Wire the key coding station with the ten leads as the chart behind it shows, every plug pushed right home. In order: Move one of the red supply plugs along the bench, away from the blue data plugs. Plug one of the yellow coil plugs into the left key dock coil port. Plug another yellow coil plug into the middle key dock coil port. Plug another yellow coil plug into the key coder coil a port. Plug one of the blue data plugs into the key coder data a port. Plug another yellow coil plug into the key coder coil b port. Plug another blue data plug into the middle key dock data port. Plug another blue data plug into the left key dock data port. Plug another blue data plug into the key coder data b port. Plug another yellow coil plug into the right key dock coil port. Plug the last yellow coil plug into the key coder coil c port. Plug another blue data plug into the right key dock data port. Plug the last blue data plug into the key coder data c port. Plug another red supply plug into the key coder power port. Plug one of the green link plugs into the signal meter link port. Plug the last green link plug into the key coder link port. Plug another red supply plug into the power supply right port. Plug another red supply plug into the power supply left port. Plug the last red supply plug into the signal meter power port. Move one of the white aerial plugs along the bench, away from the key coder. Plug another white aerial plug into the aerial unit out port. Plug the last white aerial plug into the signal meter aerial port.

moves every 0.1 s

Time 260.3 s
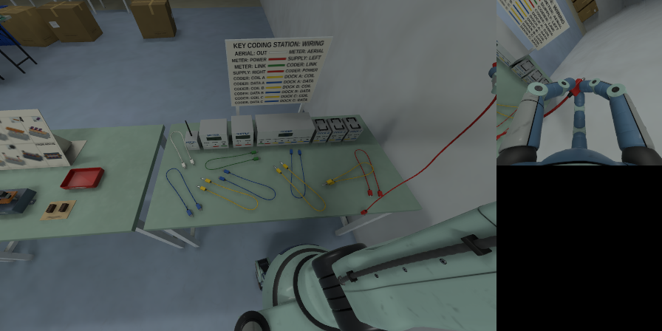C556 R632542341494521598586451516011t500485645i507504642m486508646e555505260 E489556

R497500535t500507497i499500500m506492496
R497502532501501500500t500508496i497498499m508490495
R495513521t500510495i496497497m510489493
R492527510500500500500t500511494i495497496m511488492
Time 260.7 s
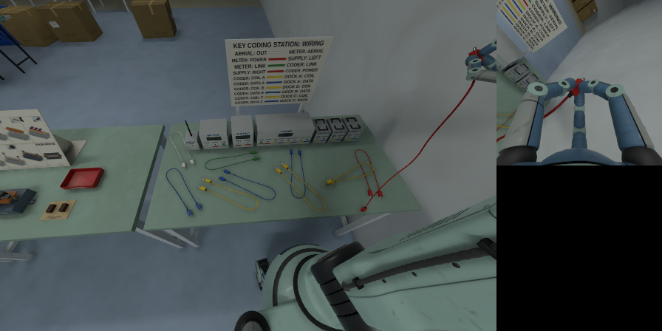C556 R630545354494521598586451516008t500485645i505503641m486508646e557506262 E489556

R482538503498496500500t500509495i498499498m510489493
R471544501497491499500t500505498i505504504m504492497
R460543499496487499500t500506497i504503503m506490495
R455537496495485499500t500508496i500500501m509489494
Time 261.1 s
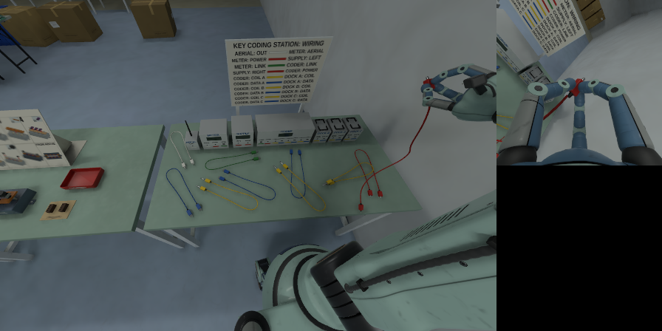C556 R620560355486523596584451524009t500485645i506504641m486509646e559506263 E489556

R451533494494484499500t500510495i495497497m511488493
R450530493494483499500t500511494i494496495m512487491
R449527494494483498500t500513493i494496495m514486490
R448526494494482497500
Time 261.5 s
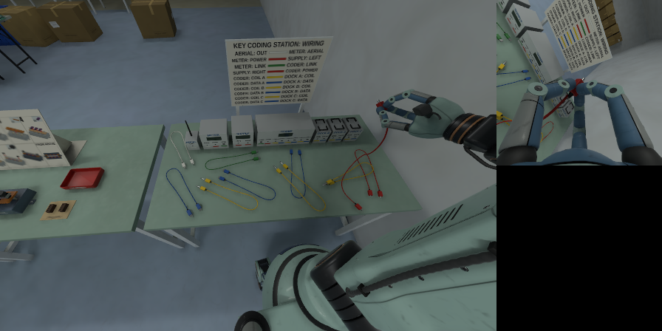C556 R595576352462532587573452549006t500485645i502502639m487508646e557506263 E489556

R446526493494481497500i497498499m514485489
R447526493494481497500
R448526494494481496500
R448527495494480496500
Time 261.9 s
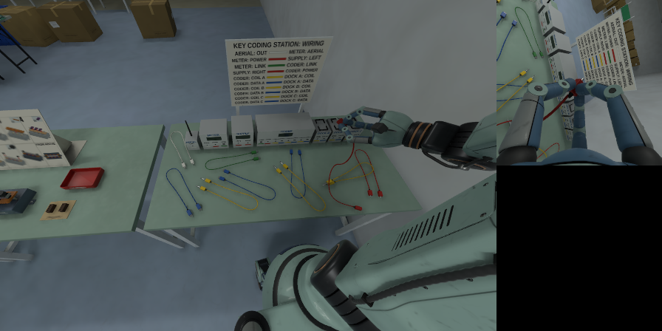C556 R574586349445540573556454568006t500485645i502501639m487508645e556506264 E489556

R448528496495480496500
R450530496495480495500
R450531495496480494500
R450532495496481494500i499499499
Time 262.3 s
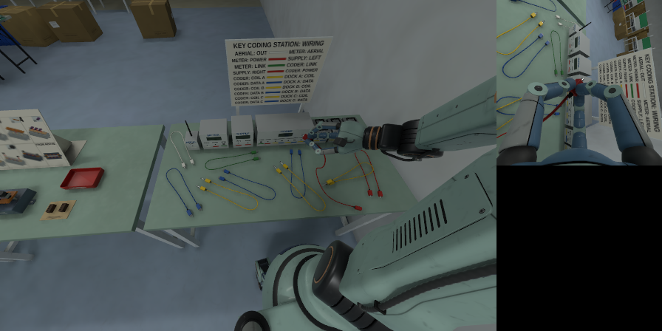C556 R548601346428550548527456586006t500485645i502501639m487508645e557507269 E489556

R451534495496482495500
R452536494497482495500t499514493m514484489
R454536493498483495500
R454537492498484495500
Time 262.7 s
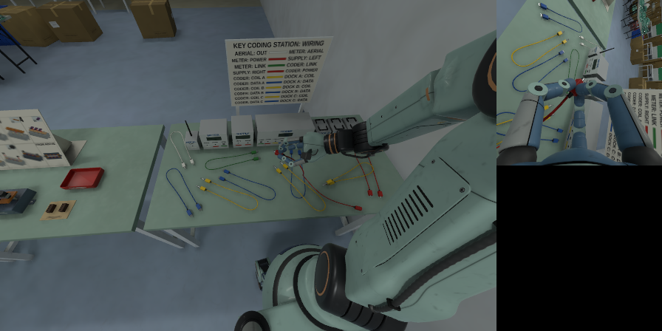C556 R527617343422558526500459591006t500485645i502501639m487508645e557510280 E489556

R454539490499486495500t499514492i499500500
R457540489500488495500
R459541487500490496500
R459543486499492497500
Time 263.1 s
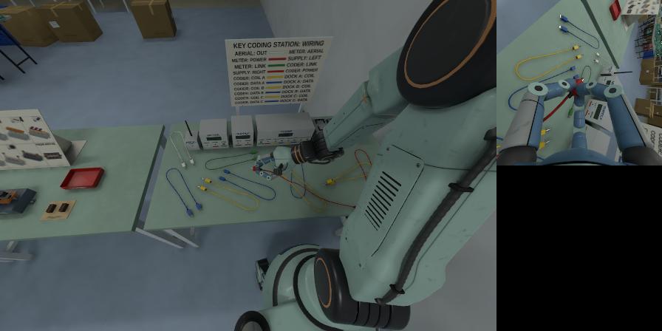C556 R508635337423563510479461590006t500486645i502501639m487508645e552516295 E489556

R460544484499495499500
R461544483500498500500
R463545482
R465545481i500500501
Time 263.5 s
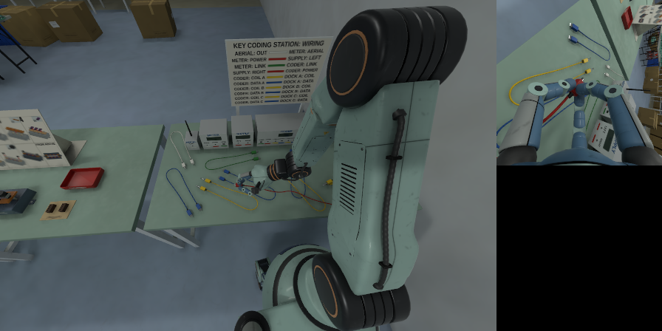C556 R491654330423564506474462589006t500486645i502502639m487508645e542528311 E489556

R465547480
R466547480
R469548480
R472547481
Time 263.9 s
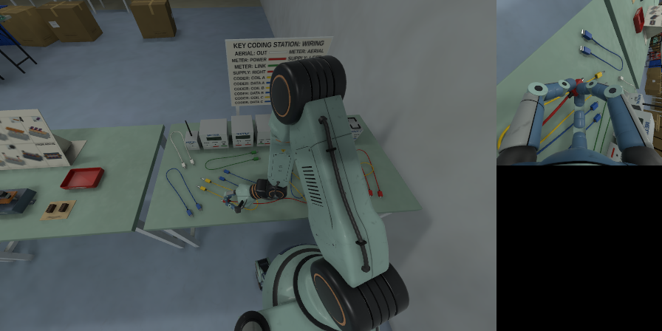C556 R477674321424565505474462589006t500486645i503502640m487508645e524547323 E489556

R479540486t499514492m515483488
R487528492
R495515496
Rt499512494i502501501m512485490
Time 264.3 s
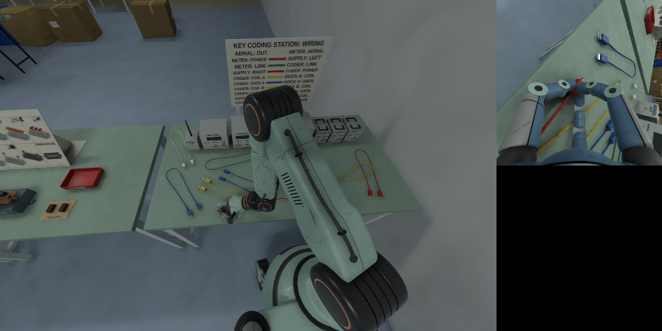C556 R471687316424565506474462589006t500486645i503502640m487508645e514561327 E489556

Rt499509496i505503503m509487493
Rt499510495
Rt499508496i502501500m508491494
Rt500504498i500500499m504495497
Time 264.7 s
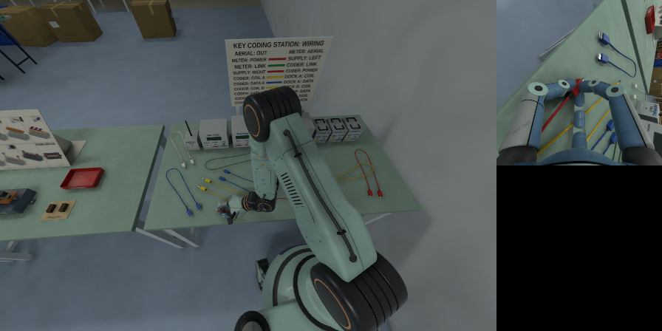C556 R471687316424565506475462589010t500485645i507504642m486508646e514561327 E489556

Rt500501500i498499499m501499500
Rt500498500i501500500m499500500
Rt500496500i503501500m497501500
Rt500496500i504502501m497501500
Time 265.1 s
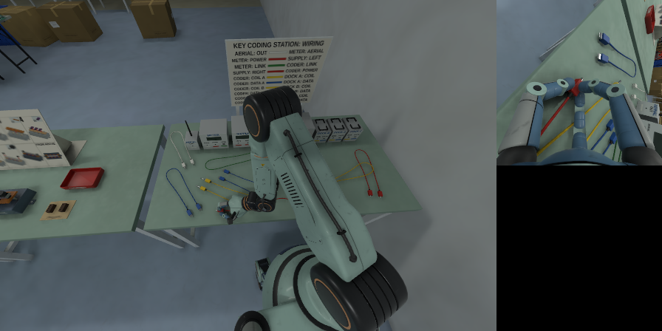C556 R471687316424565506475462589013t500483645i507504641m485510646e514561327 E489556

Rm497501500
Rt500498500i506504502
Rt500498500i507505503m498501500
R500499500t500498501i508505504
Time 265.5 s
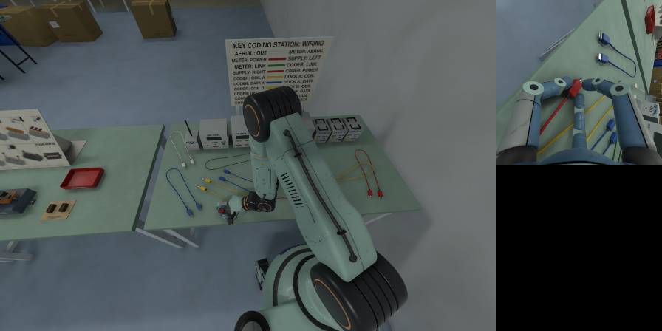C556 R471687316424565506475462589022t500479645i513508643m482511646e514561327 E489556

Rt500498501i506503503
R502493501i504502502m499500501
R507482502
R519474505500498500500
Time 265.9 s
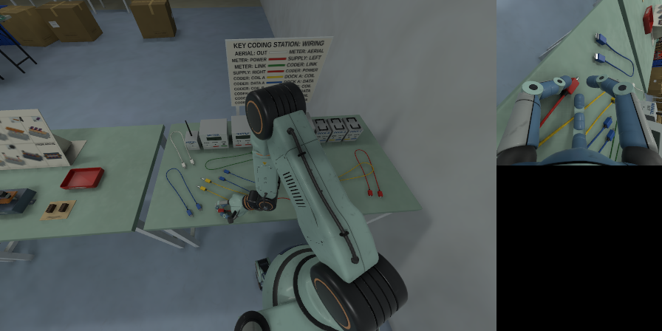C556 R472683317424565506475462589028t500478646i519511646m480511647e516557326 E489556

R536471509500496500500t500499500
R548474513500495500500
R554480515500494500500i501500500
R556486515500494499500
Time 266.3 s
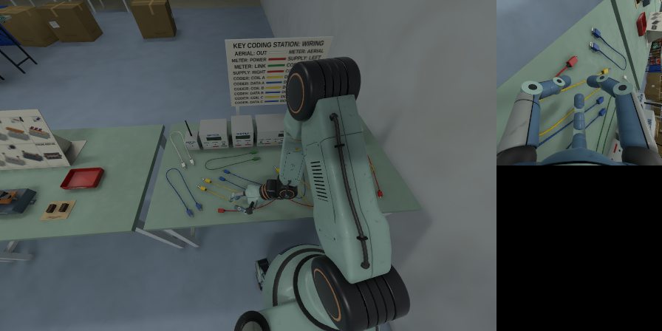C556 R490672321423564501469461587029t500477646i519511647m480511647e537545326 E489556

R558489515500494499500
R557492515499494499500
R558494516499493499500
R559495516500493499500
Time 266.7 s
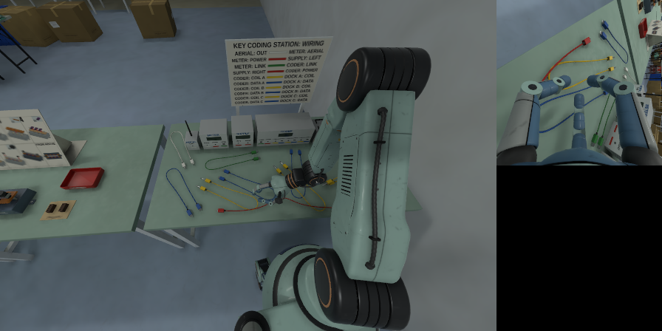C556 R512668327424565495462462584030t500477646i520511647m480511647e560541323 E489556

R558496515500493499500
R559497516499492499500
R559498516499492498500
R558499516500493498500
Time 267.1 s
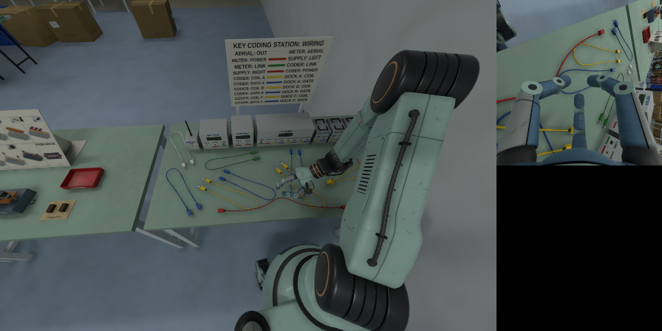C556 R541666334426566486452462579030t500477646i520511647m480511647e575542321 E489556

R557500515500493499500
R558500515500493499500
R558501515499493499500
R558501515499493499500
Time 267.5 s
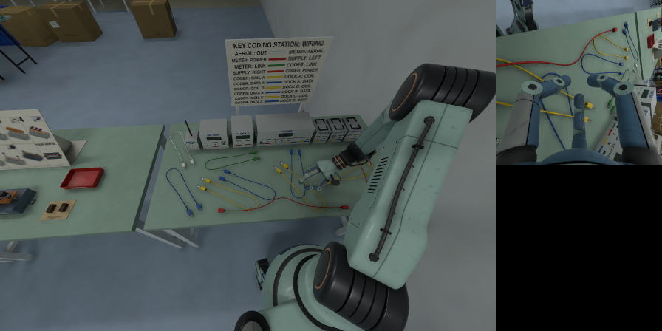C556 R566666340428566479444463574030t500477646i520511647m480511647e587548320 E489556

R557501516500493499500
R558502516500493500500
R558504515500494500500
R558508515500494499500
